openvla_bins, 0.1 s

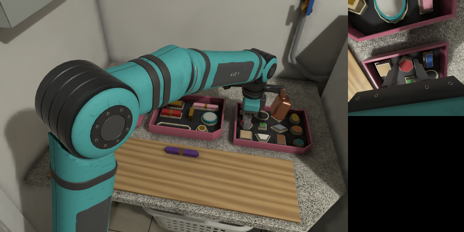R 249 19 935, 2 74 68, 21 -66 72, 41. Camera 678, -2 -74 -68

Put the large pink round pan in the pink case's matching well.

124 123 122 128 125 126 94
